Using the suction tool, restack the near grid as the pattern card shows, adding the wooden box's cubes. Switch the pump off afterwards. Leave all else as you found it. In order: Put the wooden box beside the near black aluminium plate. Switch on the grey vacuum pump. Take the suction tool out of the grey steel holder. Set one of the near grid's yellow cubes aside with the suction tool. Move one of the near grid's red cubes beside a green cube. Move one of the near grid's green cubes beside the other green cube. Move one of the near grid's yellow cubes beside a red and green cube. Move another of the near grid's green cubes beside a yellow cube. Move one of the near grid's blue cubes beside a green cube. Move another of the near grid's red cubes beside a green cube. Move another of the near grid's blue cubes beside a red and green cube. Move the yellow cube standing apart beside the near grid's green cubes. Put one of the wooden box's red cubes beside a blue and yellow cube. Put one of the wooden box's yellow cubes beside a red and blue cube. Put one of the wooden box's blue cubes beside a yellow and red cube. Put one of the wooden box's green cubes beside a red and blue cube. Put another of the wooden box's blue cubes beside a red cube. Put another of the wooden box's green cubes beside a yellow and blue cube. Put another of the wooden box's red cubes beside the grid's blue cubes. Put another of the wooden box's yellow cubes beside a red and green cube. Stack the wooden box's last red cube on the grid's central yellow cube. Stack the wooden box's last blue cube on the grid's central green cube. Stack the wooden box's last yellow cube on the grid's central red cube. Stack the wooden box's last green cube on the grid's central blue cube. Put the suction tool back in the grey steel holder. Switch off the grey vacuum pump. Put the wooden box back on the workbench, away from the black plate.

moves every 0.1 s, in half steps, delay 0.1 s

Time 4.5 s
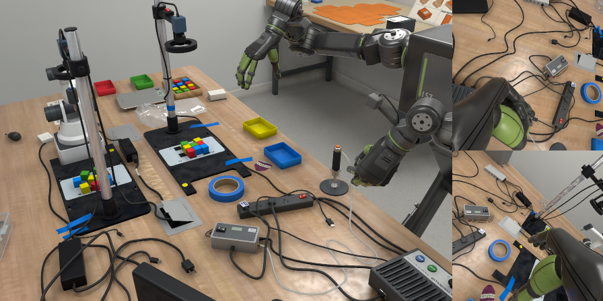C531 R522630566500600500414500448096t515488623i521606624m504606625r487607622l472604602e565626636 L568650475470550581545432558000t521456580i518452625m506456574r490460566l478461560e662625417

L520476491591438480500e568510486
L520476478596436475500e571512489
L517468464599432473500e573506492
L517472452602432470500e575506496
L518474438605430468500e577502499
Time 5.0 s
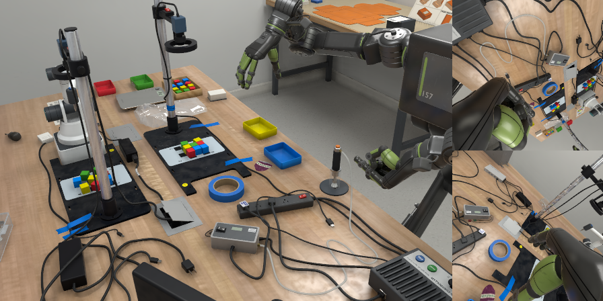C531 R522630566500600500414500448096t515488623i521606624m504606625r487607622l472604602e565625636 L571640467423489563505401488000t521456580i518452625m506456574r490460566l478461560e682627414

L522482424607430467500e577502504
L526488413607432467500e576496506
L531494406608432468500
L538502402608430473500
L547510402608432477500
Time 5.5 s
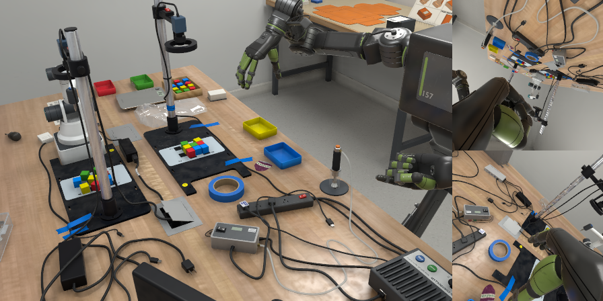C531 R522630566500600500414500448096t515488623i521606624m504606625r487607622l472604602e565625636 L577638439402492483518458411000t521456580i518452625m506456574r490460566l478461560e703625417

L552518403604434482500
L557524405599434485500
L565528410594434489500
L570528419588436495500
L572530427581438499500
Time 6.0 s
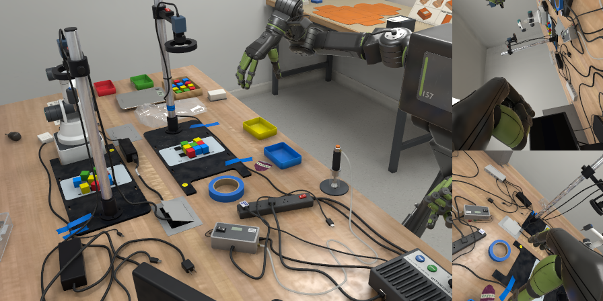C531 R522630565500600500414500448096t515488623i521606624m504606625r487607622l472604602e565626636 L595648411429543444570533437000t521456580i518452625m506456574r490460566l478461560e720620423

L572528436573442501500
L571528446565446503500
L568526454557448505500
L566524462549452505500
L559520470540458506500
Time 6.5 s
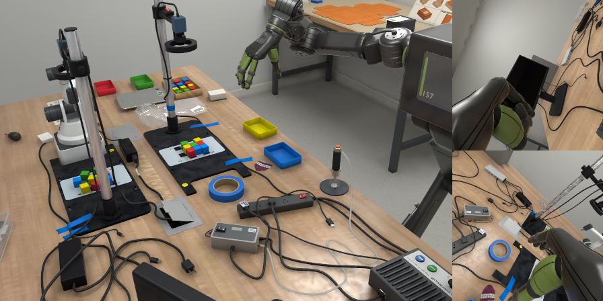C531 R522630565500600500414500448096t515488623i521606624m504606625r487607622l472604602e565626636 L613656397453573449584555501000t521456580i518452625m506456574r490460566l478461560e728615428

L548516476531466503500
L538512482524474503500
L528508489517480502500
L518504495508486502500
L508500498503494501500
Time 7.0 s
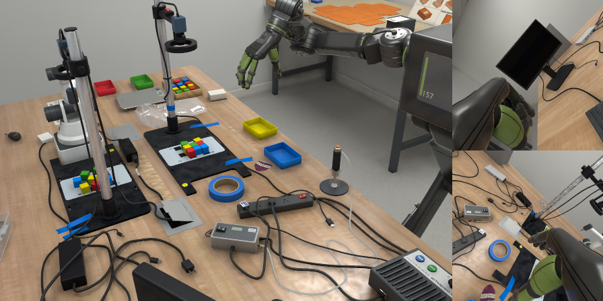C531 R522630565499600500414500448096t515488623i521606624m504606625r487607622l472604602e565626636 L624661392463583458576553537000t521456580i518452625m506456574r490460566l478461560e733611432

hold
hold
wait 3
L501496502
hold
hold
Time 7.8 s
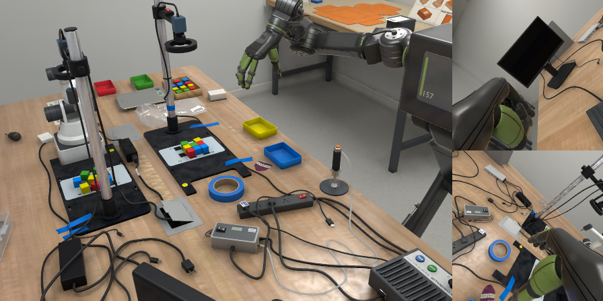C531 R522630565499600500414500448096t515488623i521606624m504606625r487607622l472604602e565626636 L625661392463583458576553538000t521456580i518452625m506456574r490460566l478461560e733611432

L501498502
hold
R503500496497500499500
R508504489494502494500
R513508482491502491500e501498502
R516510475487502489500e502498504
R520512471484504484500e501500502
